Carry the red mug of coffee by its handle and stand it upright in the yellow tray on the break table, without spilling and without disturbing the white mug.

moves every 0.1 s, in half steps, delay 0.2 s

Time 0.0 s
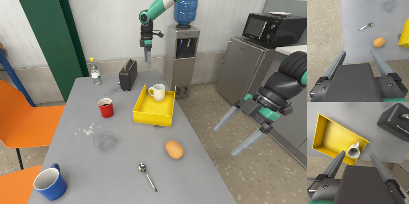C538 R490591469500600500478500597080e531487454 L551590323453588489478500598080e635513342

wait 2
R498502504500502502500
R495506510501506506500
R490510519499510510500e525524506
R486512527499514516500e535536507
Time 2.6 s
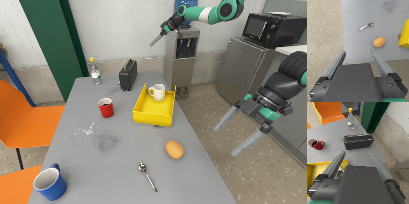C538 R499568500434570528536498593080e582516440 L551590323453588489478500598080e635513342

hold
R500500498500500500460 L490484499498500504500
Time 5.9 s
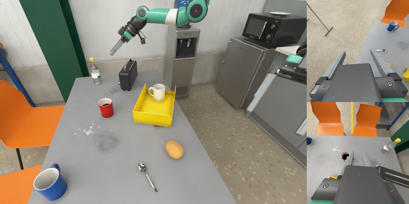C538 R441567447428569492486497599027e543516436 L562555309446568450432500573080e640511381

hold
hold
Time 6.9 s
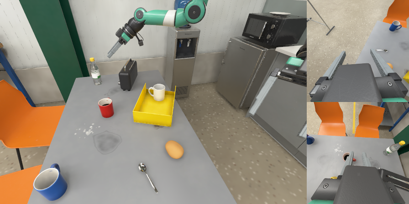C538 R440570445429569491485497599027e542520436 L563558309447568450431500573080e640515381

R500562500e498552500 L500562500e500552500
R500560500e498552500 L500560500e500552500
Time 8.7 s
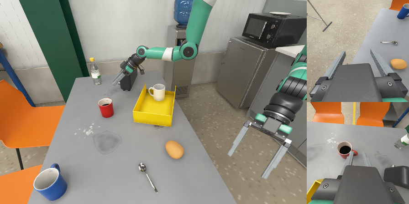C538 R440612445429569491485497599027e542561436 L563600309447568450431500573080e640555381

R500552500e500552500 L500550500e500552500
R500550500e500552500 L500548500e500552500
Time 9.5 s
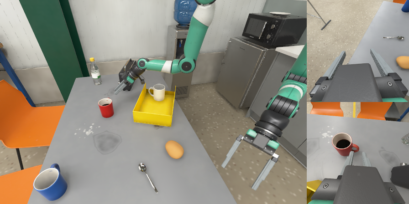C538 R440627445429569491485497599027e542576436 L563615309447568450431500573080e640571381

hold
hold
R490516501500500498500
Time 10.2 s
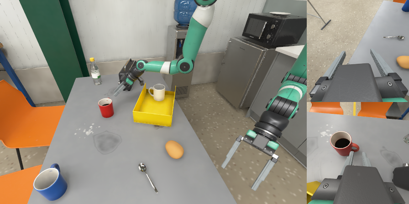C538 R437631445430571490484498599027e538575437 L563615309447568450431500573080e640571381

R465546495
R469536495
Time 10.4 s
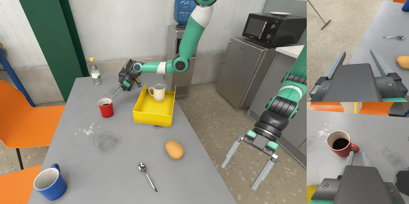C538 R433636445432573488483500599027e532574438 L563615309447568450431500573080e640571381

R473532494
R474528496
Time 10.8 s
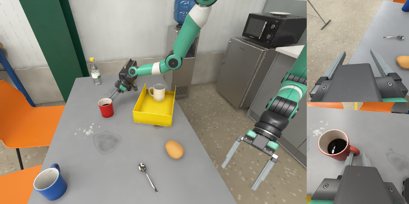C538 R428642444433573488483500599027e524572440 L563615309447568450431500573080e640571381

R486518497
R490510499
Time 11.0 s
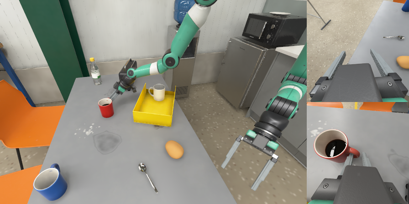C538 R426644444433573488483500599027e520570440 L563615309447568450431500573080e640571381

hold
hold
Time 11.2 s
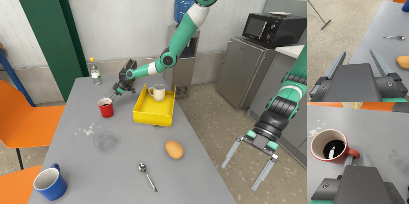C538 R425646443433573488483500599027e518569441 L563615309447568450431500573080e640571381

R500502500500500500497
R500502500500500500496
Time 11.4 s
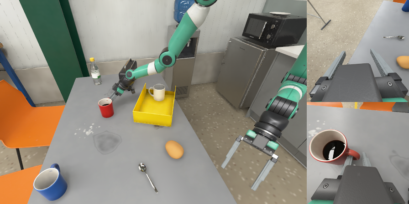C538 R425646443433573488483500599027e518569441 L563615309447568450431500573080e640571381

hold
R500500500500500500497
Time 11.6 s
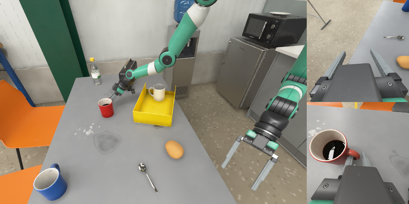C538 R425646443433573488483500599023e518569441 L563615309447568450431500573080e640571381

hold
R502500500500500500497
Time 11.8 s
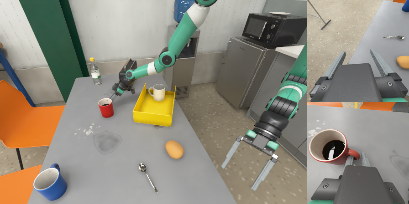C538 R425646443433573488483500599020e518569441 L563615308447568450431500573080e640571381

hold
R502500502500500500497
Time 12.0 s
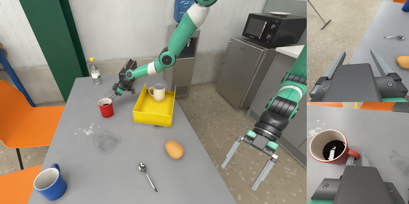C538 R425646443433573488483500599017e518569441 L563615308447568450431500573080e640571381

hold
hold
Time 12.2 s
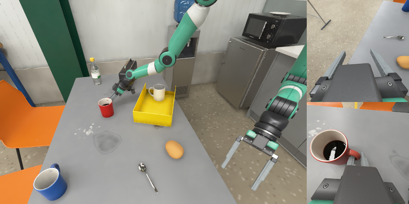C538 R425646443433573488483500599016e518569441 L563615309447568450431500573080e640571381

R500502500502500500496
R500502500502500500509
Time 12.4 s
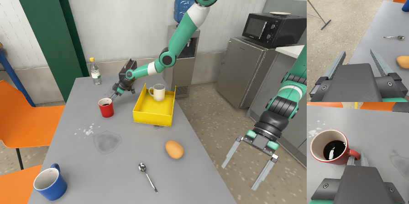C538 R425646443433573488483501599016e518569441 L563615308447568450431500573080e640571381

hold
hold
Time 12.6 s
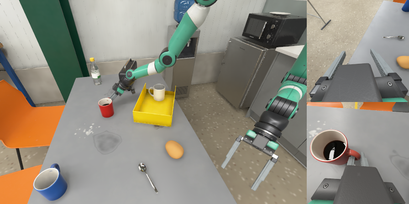C538 R425646443433573488483501599016e518569441 L563615309447568450431500573080e640571381

hold
hold
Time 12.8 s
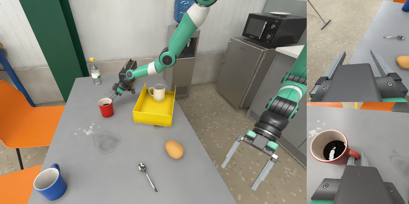C538 R425646443433573488483500599016e518569441 L563615309447568450431500573080e640571381

R512500501501502492500
R524500500503504484500
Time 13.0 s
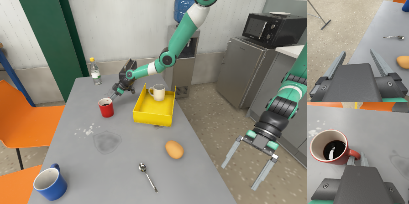C538 R425646443433573488483500599016e518569441 L563615309447568450431500573080e640571381

R540500496504506476500
R548500494505508471500
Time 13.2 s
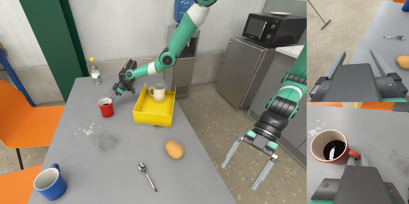C538 R426646443435575489484500599016e519570440 L563615309447568450431500573080e640571381

R553500487504510476500
R553500481503512484510
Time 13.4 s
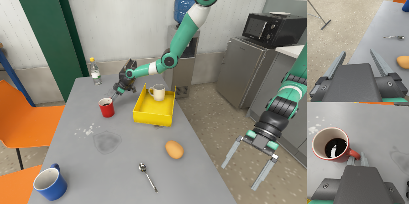C538 R430645443441580492486500599017e522571439 L563615308447568450431500573080e640571381

R549502469501510494508
R545504462500510498500
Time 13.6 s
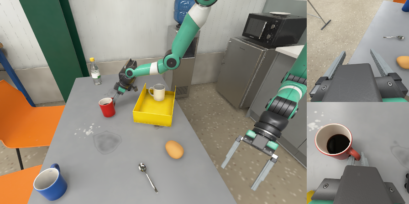C538 R434645442445583495490500599017e525572437 L563615309447568450431500573080e640571381

R536504455500508498500
R530504449498508498500
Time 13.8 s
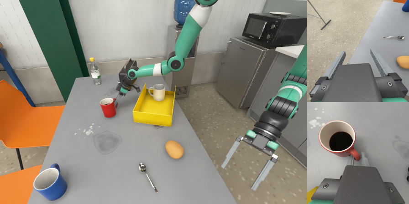C538 R439645439446584497493499600025e530574436 L563615309447568450431500573080e640571381

R523504448498508500500
R519506446500508500500
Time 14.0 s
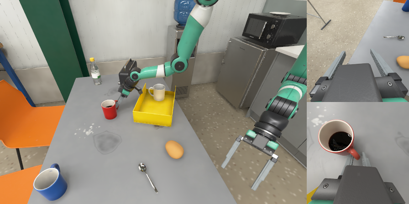C538 R442646435446584498496499600025e533574434 L563615309447568450431500573080e640571381

R513504447500508500500
R508504449500508500500
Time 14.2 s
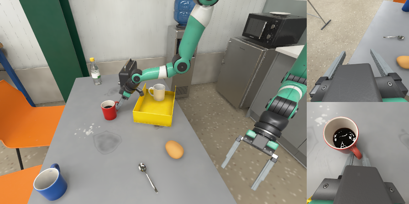C538 R444646430446584500499499600025e535575433 L563615309447568450431500573080e640571381

R504504457498508500500
R501504466
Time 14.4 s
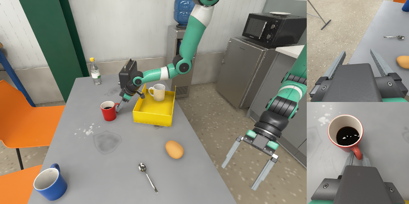C538 R444646426446584501501499600025e535575432 L563615309447568450431500573080e640571381

hold
R499500490
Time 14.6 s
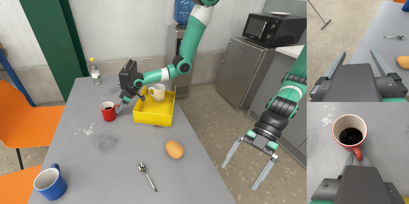C538 R445647423446584502503500600025e535575431 L563615309447568450431500573080e640571381

R500500498500500500500
hold
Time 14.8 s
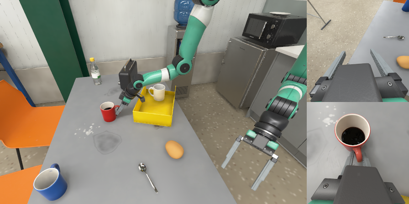C538 R445647422446584502504500600025e535575431 L563615309447568450431500573080e640571381

hold
hold
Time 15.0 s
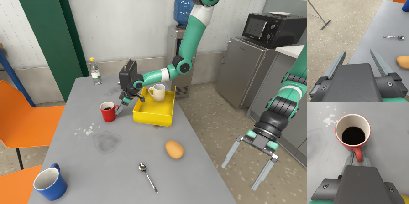C538 R445647421446584502504500600025e535575431 L563615309447568450431500573080e640571381

hold
R500500500500496502500
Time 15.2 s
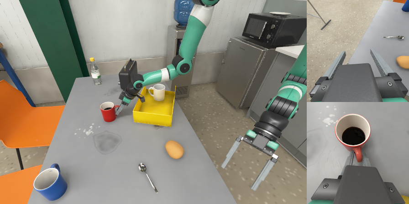C538 R445647421446584502504500600025e535575431 L563615309447568450431500573080e640571381

R500500500500490504500
R500500500500486504500
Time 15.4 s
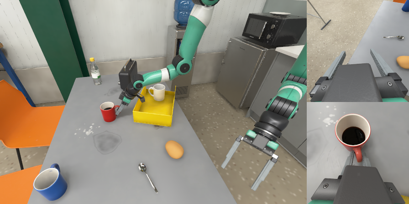C538 R445647421446584502503500600025e535575431 L563615309447568450431500573080e640571381

R502500500498484504500
R502500498498484504500
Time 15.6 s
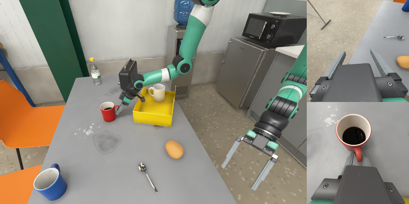C538 R445647421445583500499500600025e536575431 L563615309447568450431500573080e640571381

R502500498499484506500
R500500498501484506500
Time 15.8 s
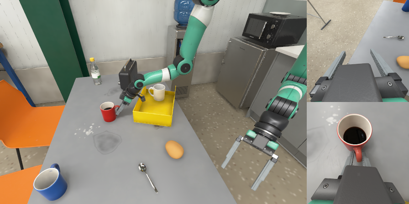C538 R445647421444583497494500600025e536575432 L563615309447568450431500573080e640571381

R500500500501484506500
R500500498500482504500
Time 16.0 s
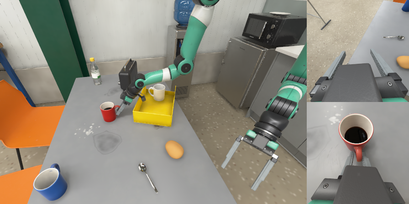C538 R445647421442582494490500599025e537575432 L563615309447568450431500573080e640571381

R502502498498482504500
R502500498498484504500
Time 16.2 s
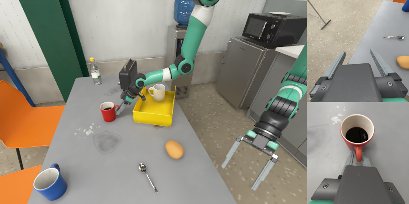C538 R445647421442581491484500599025e538575433 L563615309447568450431500573080e640571381

R502500500498486504500
R506502501500488504500
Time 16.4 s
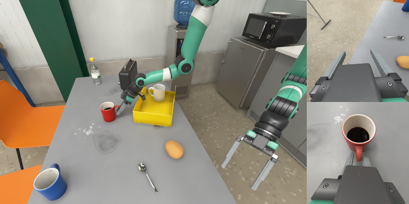C538 R445647421441580487479500598025e538576433 L563615309447568450431500573080e640571381

R508504503
R510504505500496502500
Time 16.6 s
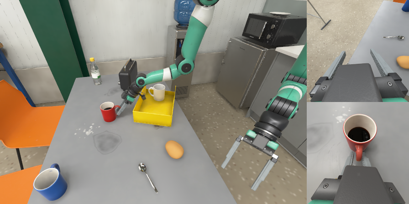C538 R445647421441579485475500597025e539576433 L563615309447568450431500573080e640571381

hold
hold
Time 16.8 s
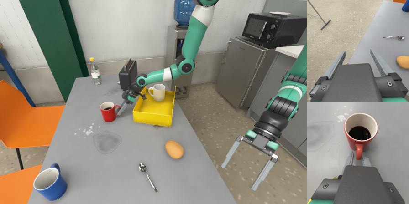C538 R446647421441579484474500597025e540576433 L563615309447568450431500573080e640571381

R500500500500500500475
hold
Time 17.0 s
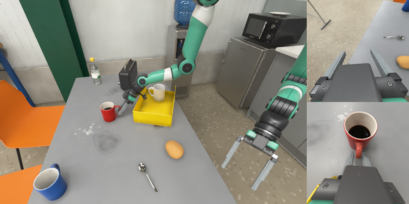C538 R447647422440579484474500596025e540576434 L563615309447568450431500573080e640571381

hold
hold
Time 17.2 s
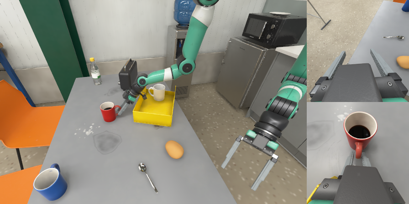C538 R447647422440579484474500596021e540576433 L563615309447568450431500573080e640571381

hold
hold
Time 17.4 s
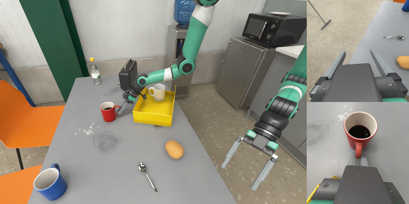C538 R447647421440579484474500596014e540576434 L563615309447568450431500573080e640571381

hold
R498496500
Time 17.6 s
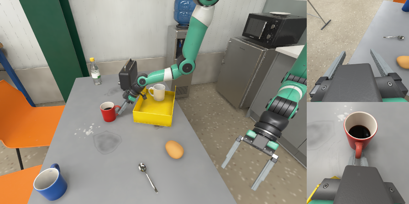C538 R447647421440579484473500596014e540576434 L563615309447568450431500573080e640571381

R500490500
R500482500
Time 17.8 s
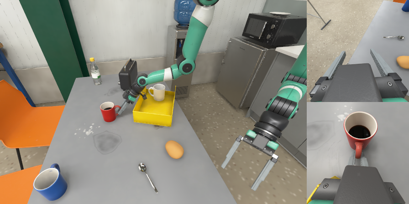C538 R447647421441579484473500596014e540576434 L563615309447568450431500573080e640571381

R498476500
R496474500
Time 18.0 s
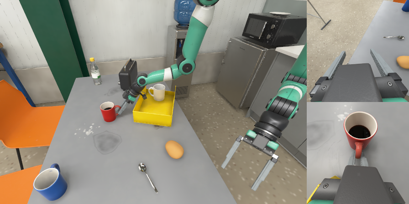C538 R447647421441580484474500596014e540576433 L563615309447568450431500573080e640571381

R498474500
hold
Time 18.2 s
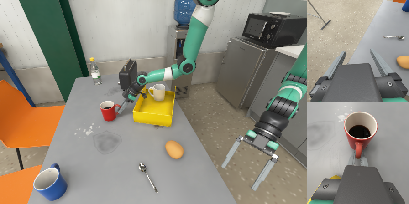C538 R447645421441579484474500596014e541576434 L563615309447568450431500573080e640571381

hold
hold
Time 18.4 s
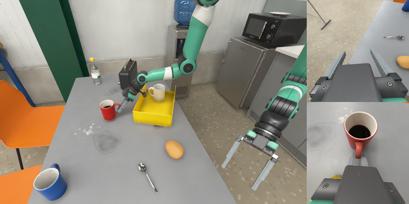C538 R447643422441579484474500596014e541576434 L563615309447568450431500573080e640571381

hold
R498496500
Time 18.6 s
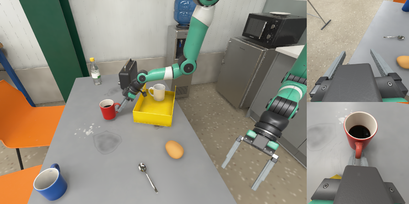C538 R447643422441579484474500596014e541576434 L563615309447568450431500573080e640571381

hold
R498486500498500504500e502492500 L500490500e500492500
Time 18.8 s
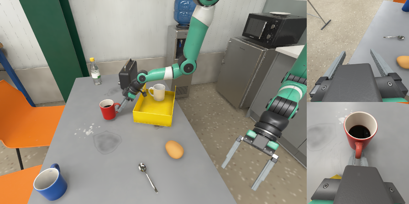C538 R447643422441579484474500596014e541576434 L563615309447568450431500573080e640571381

R498472500e502476500 L500476500e500476500
R498452500e502460500 L500456500e500458500
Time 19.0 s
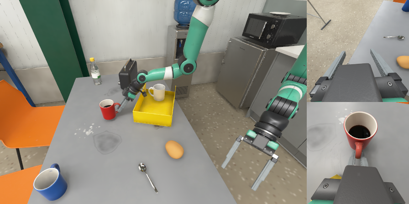C538 R447642422441579484474500596014e541576434 L563615309447568450431500573080e640571381

R500440500e504450500 L498442500e500450500
R500434500e504448500 L498438500e500448500
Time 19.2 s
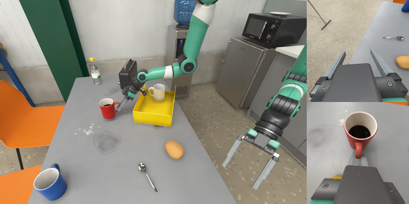C538 R447639422441579484474500596014e542573434 L563611309447568450431500573080e640568381

R500438500e504448500 L498440500e500448500
R498442500e500448500 L500446500e500448500
